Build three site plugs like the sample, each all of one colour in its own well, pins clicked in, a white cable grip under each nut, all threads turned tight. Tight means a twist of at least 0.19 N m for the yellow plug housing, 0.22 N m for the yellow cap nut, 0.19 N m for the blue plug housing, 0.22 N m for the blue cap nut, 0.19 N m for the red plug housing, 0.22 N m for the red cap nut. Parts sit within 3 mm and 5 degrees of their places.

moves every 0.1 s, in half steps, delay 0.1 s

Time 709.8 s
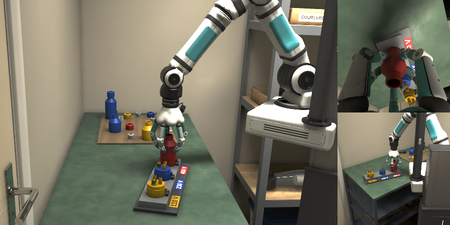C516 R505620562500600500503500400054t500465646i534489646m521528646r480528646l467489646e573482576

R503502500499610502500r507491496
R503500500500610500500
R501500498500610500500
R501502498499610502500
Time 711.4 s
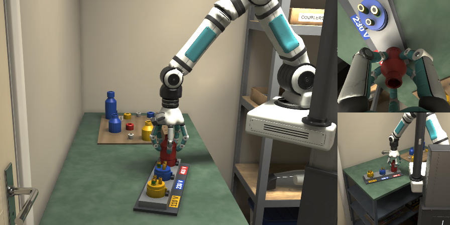C516 R505620562500600500502500600054t500465646i533489646m520528646r479528646l467489646e573483576

R504500501500608500500
R504500501500608500500
R504500501500600500500
R504500501500588500500i489504496
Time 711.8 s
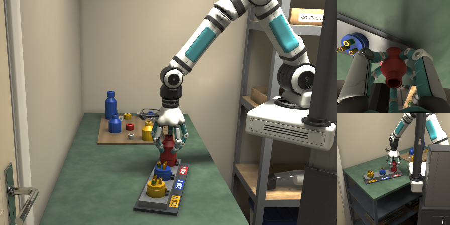C516 R505620562500600500573500569054t500465646i534489646m521528646r480528646l467489646e573483576

R503500500500560500500t500504498i494502498m497496498r504495498l506502498
R503500500500526500500t500499500i499500500m499500500r500500501l500500501
Ri501500500m500501500r499500500l499500500
Rt500499500r499500500
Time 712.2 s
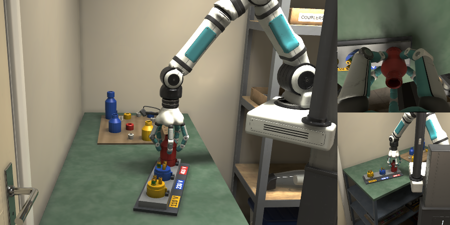C516 R505620562500600500592500539057t500463646i535489647m522530646r479529647l466489647e573483576

Ri501500500m500501500r499501500l499500500
Rt500498500i501500500m501501500r499501500l498499500
Rt500496500i503499500m502503500r498503500l496498500
Rt500497500i503499500l497499500
Rt500499500r498503500l497499500
Rt500499501
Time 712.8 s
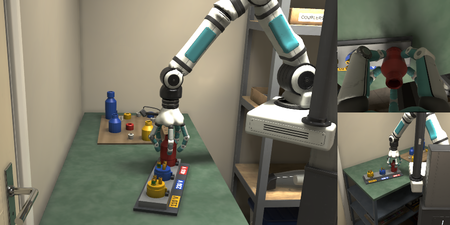C516 R505620562500600500592500540064t500460646i538488647m524533647r477532647l462488647e573483576

hold
R502498501500480500500l499500500
R502498501500448500500
R502498501499420502500i501499500m501501500
R502498501499402502500
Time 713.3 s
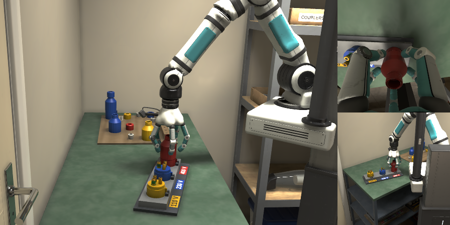C516 R505620562501600500583499555066t500459647i539488647m524533647r476533647l461487647e573483576

R502498501502394501500
R503498500502392501500
R503498500500392500500
R502498501500390500500
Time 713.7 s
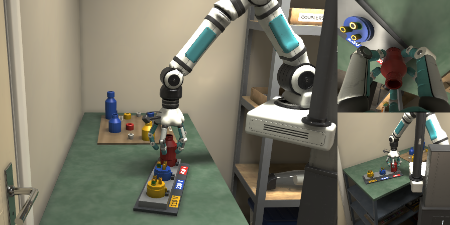C516 R505621562500600500524500597067t500459647i540487647m525534647r476533647l461487647e573483576

R502498501500390500500
R503498500500390500500
R503498500500392500500
R502498501500392500500
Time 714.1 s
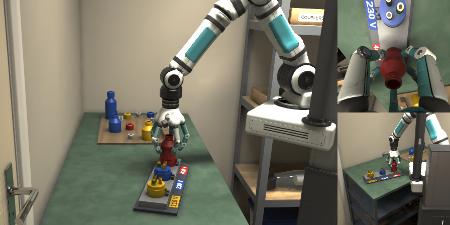C516 R505620562500600500446500584067t500459647i540487647m525534647r476533647l461487647e573483576

R502498501500390500500
R503498502500390500500
R504498501500390500500
R503498500500392500500
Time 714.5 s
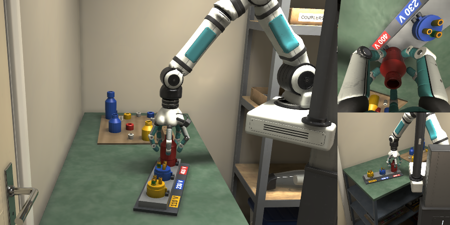C516 R505620562500600500402500520067t500459647i540487647m525534647r476533647l461487647e573483576

R503498500500392500500
R502498501500390500500
R502498501500390500500
R502498501502390501500
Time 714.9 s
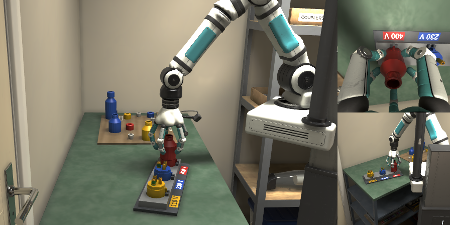C516 R505620562500600500417500444067t500459647i540487647m525534647r476533647l461487647e573483576

R503498500502390501500
R503498500500392500500
R503498500500392500500
R503498502500390500500
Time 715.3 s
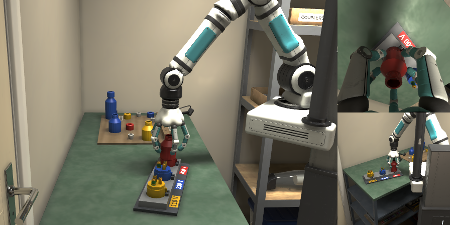C516 R505620562500600500483500401067t500459647i540487647m525534647r476533647l461487647e573483576

R504498501500390500500
R503498500500392500500
R503498500500392500500
R502498501500390500500
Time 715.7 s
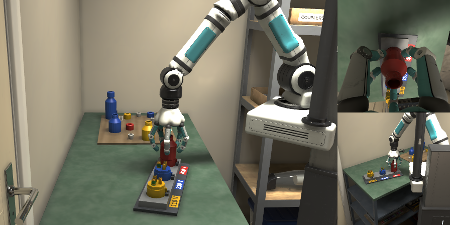C516 R505621562500600500559500419067t500459647i540487647m525534647r476533647l461487647e573483576

R502498501500394500500t500503500i498501500m498498500r502497500l503501500
R503498502500406500500t500505500i494502500m496495500r504495500l505502500
R504498501499426502500t500506500i491503500m495493500l505502500
R503498500499460502500t500505500i495502500m497496500r504495500l505502500
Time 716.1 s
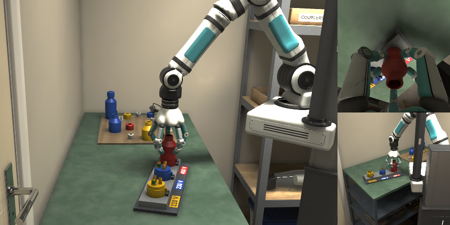C516 R505621562501600500598500482062t500462647i538488647m523532647r477531647l463488647e573483576

R502498501502486501500i499500500m500499500r503496500l505501500
Rt500503498i495501498m498496498r503496498l504501498
R503498500500510500500t500506498i490503497m495491497r506492496l508502497
R502498501500540500500t500510496i486504495m492488495r509488494l512504495
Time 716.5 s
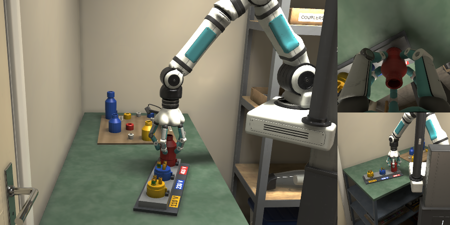C516 R505620562500600501600500500056t500464647i535489647m521530647r479529648l466489647e573483576

R502498501499570502500r508489495
R502498501499592502500i487505495
R502498501500604500500t500509497l511503496
R503498500500608500500
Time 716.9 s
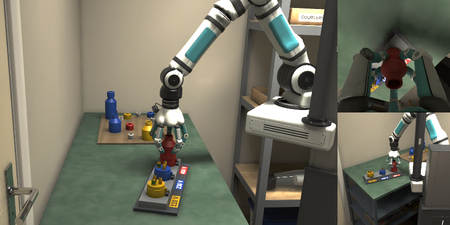C516 R505621562500600500590500457054t500465646i534488647m521528646r480528647l467490646e573483576

R504498501500608500500
R504498501499610502500
R504498501499610502500
R503498500500610500500
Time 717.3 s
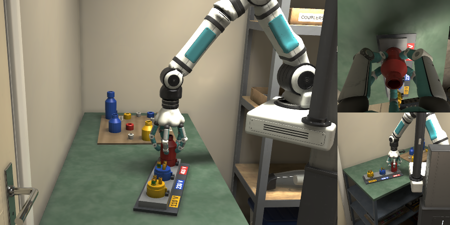C516 R505621562500600500532500405054t500465646i534489647m521528646r480528647l467490646e573483576

R503498500500610500500
R503498500500610500500
R503498500500610500500
R503498500500608500500
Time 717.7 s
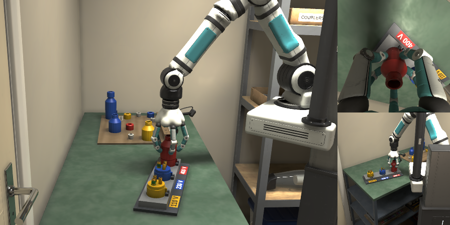C516 R505621562500600500454500411054t500465646i534489647m521528646r480528647l467490646e573483576

R503498500499608502500
R503498500499606502500
R503498500500606500500
R503498500500608500500
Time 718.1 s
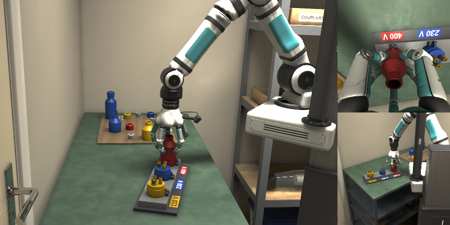C516 R505621562500600500405500470054t500465646i534489647m521528646r480528647l467490646e573483576

R503498500499610502500
R503498500499610502500
R503498500499610502500i488506495l512502496
R503498500500610500500
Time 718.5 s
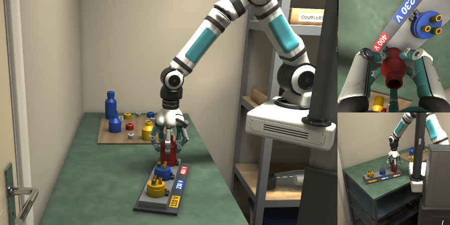C516 R505621562500600500412500547054t500465646i533489647m521528646r480528647l467490646e573483576

R503498500500610500500
R501498498499610502500
R503498500499610502500
R502498501499610502500
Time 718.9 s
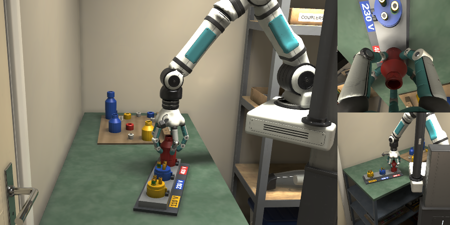C516 R505621562500600501473499596054t500465646i534489646m520529646r480528647l467489646e573483576

R502498501499610502500
R502498501499610502500
R502498501500608500500
R502498501500600500500
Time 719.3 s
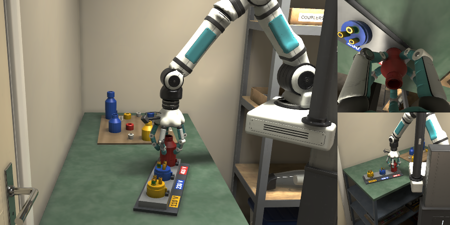C516 R505621562500600500551500586054t500465646i534489646m520529646r480528647l467489646e573483576

R503496500499588502500
R503496500499558502500
R502498501500524500500
hold
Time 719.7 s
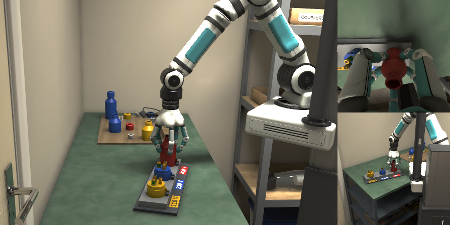C516 R505621562500600500591500541054t500465646i534489646m521529646r480528647l467489646e573483576

hold
R503496500t500508497i489505496m494490496r507491496l510502496
R503496500500498500500t500504499i495502499m497495499r503496499l505501499
Rt500499500i500500501m500500501r500500501l500500501
Ri501500500m500501500r500501500l499500500
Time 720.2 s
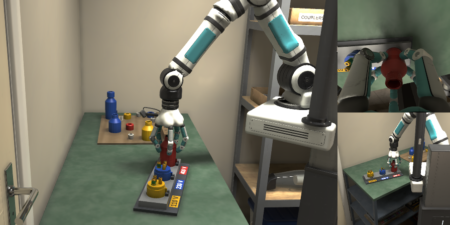C516 R505621562500600500592500540054t500465646i534489647m521529647r480528647l467489646e572483576

Rm500500499r500500499
R503498500499496502500t500499500i501500499m500500499r500500499l499500499
R503498500499472502500t500498499i502499499m501501499r499501499l498499499
R502498501500446500500t500495500i505498500m503504500r496505500l495498500
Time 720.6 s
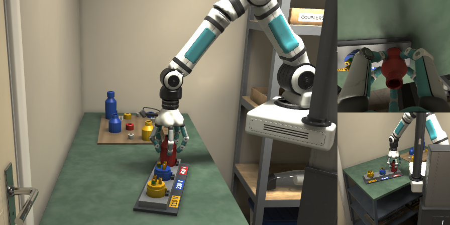C516 R505621562500600500591500541058t500463647i536489647m522531647r479530647l465489647e573483576

R502498501500420500500i504498500m504504500r497504500
R503498500500402500500i502499500m502502500
R504498501500394500500
R504498501500392500500
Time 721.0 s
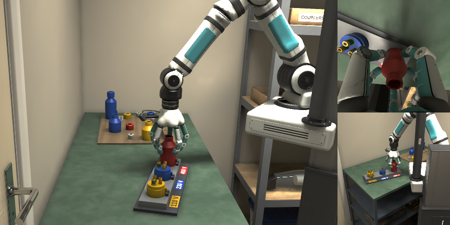C516 R505621562500600500557500582067t500459647i540487647m525534647r476534647l461488646e573483576

R504498501500392500500
R503498500500396500500t500502500i498501500m499499500r501498500l501500500
R502498501500408500500t500505500i495502500m497496500r503495500l505501500
R502498501500426500500t500505500i492503500m495493500l508503500
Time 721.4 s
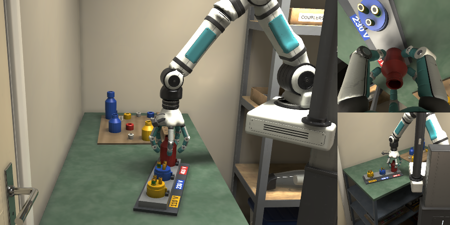C516 R505621562500600500482500598067t500459647i539487647m525534646r476534647l461487646e573483576

R503498502500458500500t500505500i495501500m497496500r503496500l504502500
Rt500505500i495501500m497496500r501500500l505502500
R503498500500498500500t500503500i499500500m500499500r501499500l501500500
R503498500500504500500t500503499i494502498m496495498r504495498l506502498
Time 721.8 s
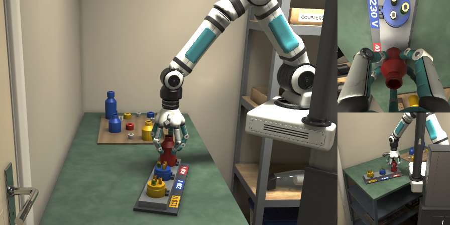C516 R505621562500600500450500587057t500465647i534489647m521530647r478530647l466489647e573483576

R502500501500522500500t500506497i489503496m493491496r508490496l510504496
R502500501500544500500t500508497i486504495m491488495r509488495l513504495
R503498500500564500500t500508497i487505495
R503498500500574500500i488505495
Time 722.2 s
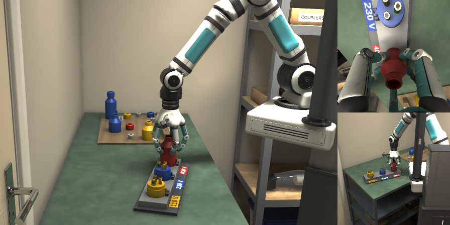C516 R505621562500600500464500593055t500466646i533489646m521529646r479529647l467489646e572483576

R503498500499568502500
R503498500499560502500
R503498500500558500500
R503498500500562500500
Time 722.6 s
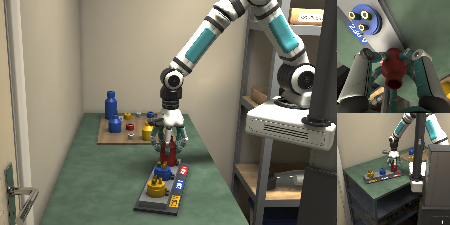C516 R505621562500600500513500599054t500466646i533489646m521529646r479529647l467490646e573483576

R501498498500564500500
R501498498500564500500i489506495m490491495r506488495l513502495
R503498500500564500500
R503498500499560502500i489509495m488492495r504487495l513499495
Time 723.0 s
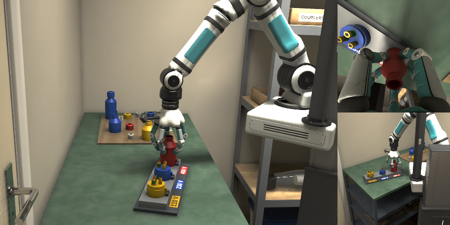C516 R505621562500600500555500584054t500466646i532487646m523527646r481530647l467492646e572483576

R503498500499540502500i490511496m486494496r502485496l514497496
Ri492514496m484496496r498483496l515495496
R501498498500506500500i492515496m483496496r496482496l515493496
hold
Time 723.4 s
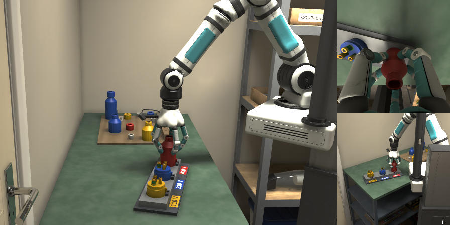C516 R505621562500600500575500566054t500466646i531485646m525526646r483532646l466494646e572483576

Rt500505498i492506497m491494497r503490497l510499497
R503496500500500500500t500502499i497502499m496499499r501496499l504499499
R503496500500494500500t500499500i500499500m501500500r501501500l500501500
Ri500499500l499500500
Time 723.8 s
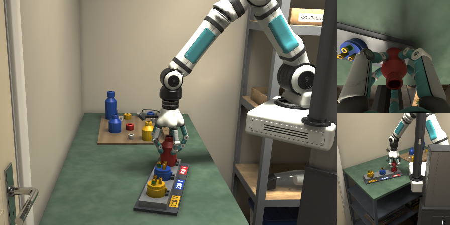C516 R505621562500600500574500567055t500466646i532487646m525526646r481531647l466493646e572483576

Rt500499500i500499500m500501500r500501500
Rt500499500i500499500m500501500l499500500
Rt500497500i503499500m501503500r498502500l497499500
Rt500495500i505499500m501505500r496503500l496497500
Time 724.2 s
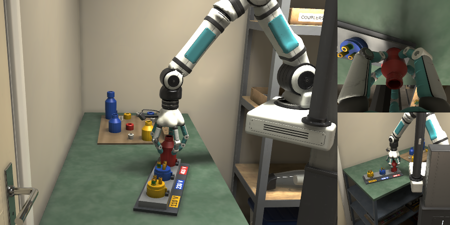C516 R505621562500600500573500568059t500464646i534486647m527528647r481533647l464493646e572483576

Ri505500500m499505500r496502500l497496500
Rt500497500i504501500r497500500l498496500
Ri502502500m498502500r498499500
R503494500
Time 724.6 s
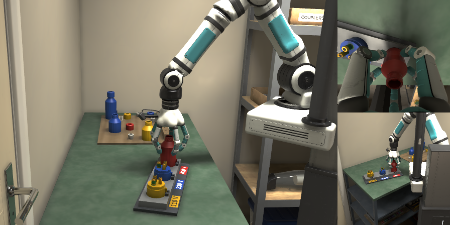C516 R505621562500600500573500568067t500459646i539486647m526533647r477535647l461489646e572483576

R503482500l500499500
R503464500
R503446502
R500432503499496502500
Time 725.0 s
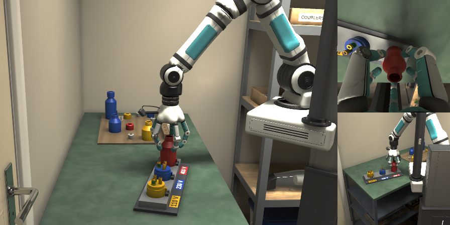C516 R505616562500600500573500568067t500459646i539487647m525533647r476534647l461488647e575482576

R493422515500480500500
R485420529502462501500t500498500i502500500m500501500r499501500l498499500
R471438551502444501500
R461462566502432501500i501500500
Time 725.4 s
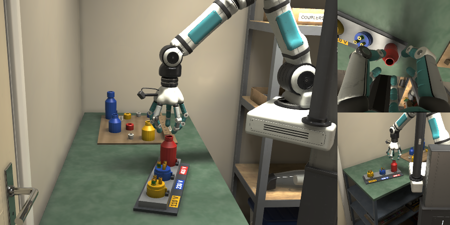C516 R502601566499600500559500581068t500458646i540487647m525534647r476534647l460487647e583477579

R455482571502424501500
R456492570503422502500
R458500571503422502500
R458504574503420502500
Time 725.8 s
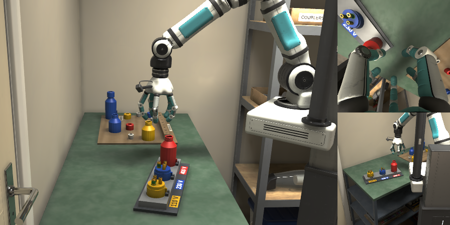C516 R493597581498600501507499600069t500457646i541487647m525534647r475535647l459487647e580478584

R456508577504420501500
R453510580506422502500
R453512580506422502500
R453512580505420504500
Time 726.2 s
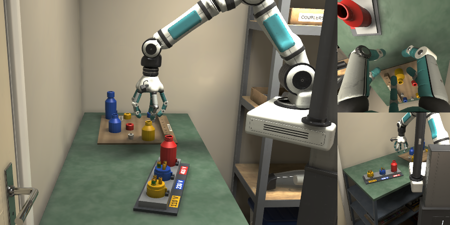C516 R483600597496600502452497587070t500457646i541487647m525534647r475535647l459487647e573482589

R452512579506420502500
R452512579506422502500
R453512577506422502500
R453510580507422501500
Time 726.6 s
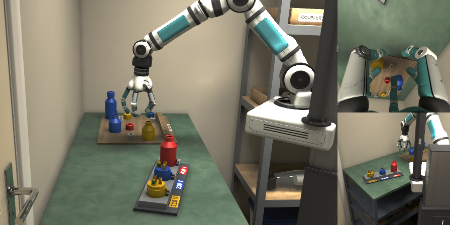C516 R472603615494600502412494547070t500457646i541487647m525534647r475535647l459487647e565489596

R453510580507420501500
R452512582507420501500
R451514583507422501500
R451514583509422502500
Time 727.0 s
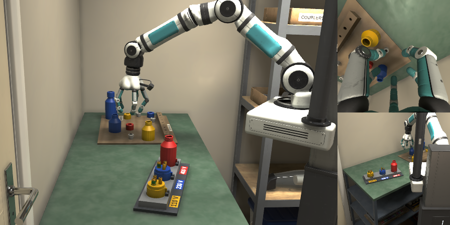C516 R462605632493600503401493490070t500457646i541487647m525534647r475535647l459487647e557498604

R452514582509422502500
R453514577509422502500
R457516573509426502500
R460518568507432501500
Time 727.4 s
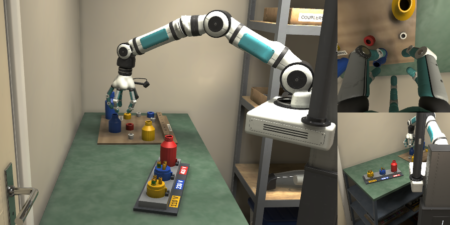C516 R451609649491600504422495438070t500457646i541487647m525534647r475535647l459487647e549512612

R464520560506452499500
R468524554504474501500
R479522537503488502500
R491516518502492501500
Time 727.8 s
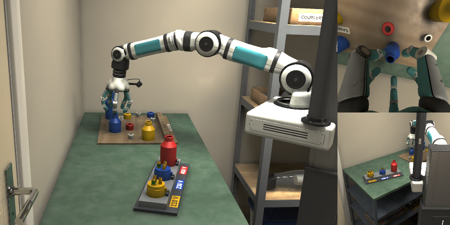C516 R443614662490599504444498417070t500457646i541487647m525534647r475535647l459487647e543532619

R499506507
hold
hold
hold
R503498500
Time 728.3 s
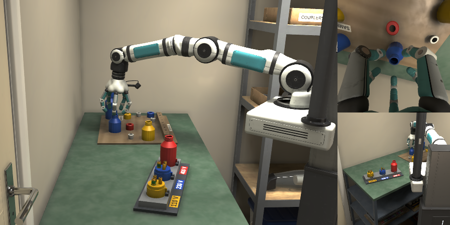C516 R442616663490599504446498416070t500457646i541487647m525534647r475535647l459487647e542538620

hold
hold
hold
R506510499
R507524501
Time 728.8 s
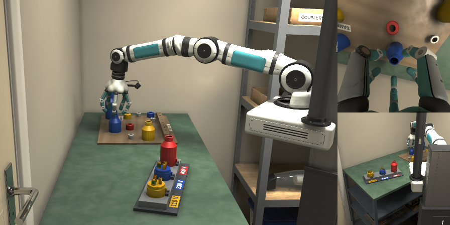C516 R442616663490599505446498416070t500457646i541487647m525534647r475535647l459487647e542538620

R507540501
R504548501
R504552501
R503548500t500501500i498500500m499498500r501498500l502500500
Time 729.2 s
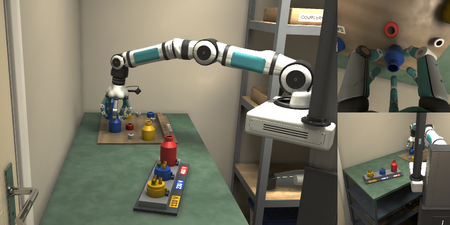C516 R443624663490599504446498416070t500457646i541487647m525534647r475535647l459487647e541541621

R504536501t500505500i495502500m497495500r503495500l505502500
R503520500t500508500i492503500m495493500r505492500l508503500
R504508501t500510500m497496500r503495500l510503500
Rt500504500i495501500m497496500r504495499l505501500
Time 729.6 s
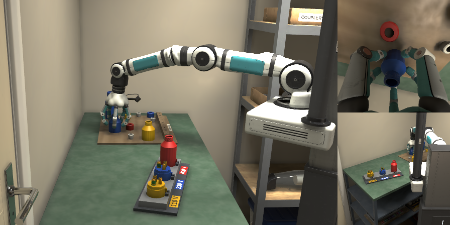C516 R443632663490599504446498416060t500461646i537488647m522530647r478531647l463488647e541546621

Rt500501500i498500499m498498499r502497499l501500499
Rt500508497i487503495m491488495r509488495l512504495
Rt500517493i477507489m485480489r515479489l523507489
Rt500522490i471510485m482475484r519474484l530510485
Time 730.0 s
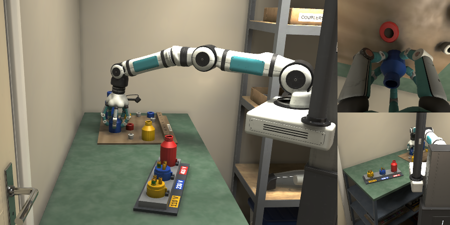C516 R443633663490599505446498416054t500464647i533489646m520528646r479528647l466489646e541546621

hold
Ri472509486l528510486
R503494500m483476486
R504480498500498500500
R505460496500494500500
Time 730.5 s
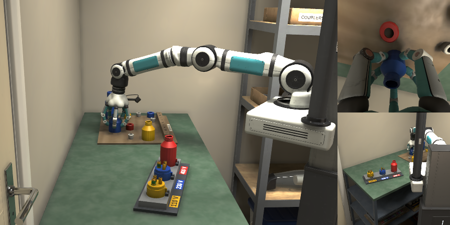C516 R443632663490599504446498416052t500465646i533490646m520527646r480528646l467489646e541547621

R511430486500482500500
R518408471501472498500
R529406446502462497500
R537422425501454496500
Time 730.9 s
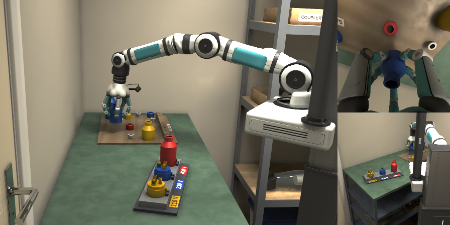C516 R445617659490599504460499408052t500465646i533490646m520527646r480528646l467489646e543533619

R545442409499448494500
R551458398499444494500
R556476389501444496500
R555486386500446497500
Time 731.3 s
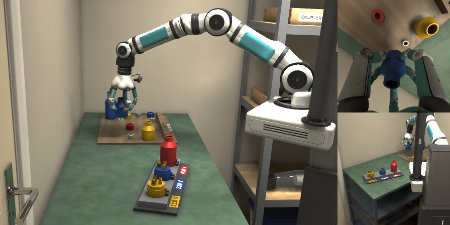C516 R454607638492600501498501400052t500465646i533490646m520527646r480528646l467489646e549511610

R555492386498448496500
R557494387498448496500
R557496387498448499500r517475485
R555494386498448499500
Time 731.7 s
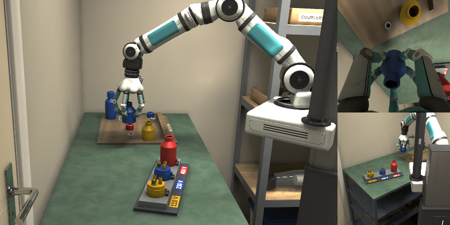C516 R465606614495600498536500407052t500465646i533490646m520527646r480528646l467489646e557497599

R555494386497448498500
R555496386497448498500
R557496387497448498500
R555494386497448500500
